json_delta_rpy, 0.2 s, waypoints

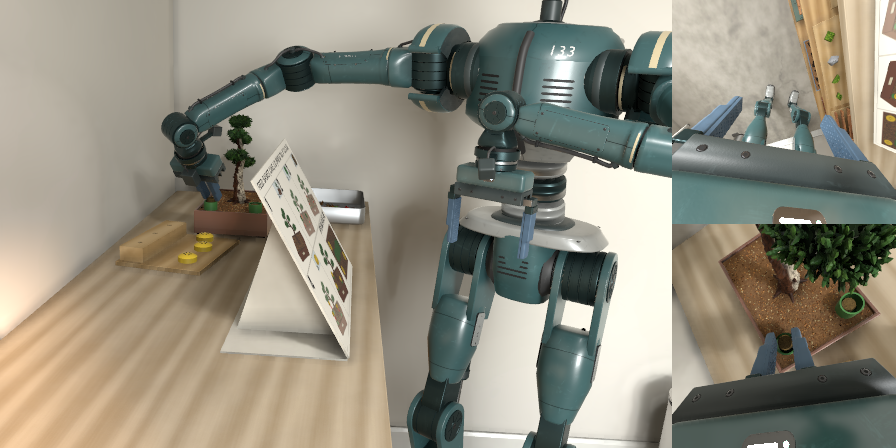R 254 -676 953, -59 -15 -79, -24 97 -1, 22. L 360 59 1019, 0 0 -100, 0 -100 0, 110. Base. Camera 1340 447 1317, -79 -55 -26, -58 81 5

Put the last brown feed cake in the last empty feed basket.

{"right": {"position": {"x": 0.0, "y": -0.1, "z": 0.2}, "grip": 0.29}}
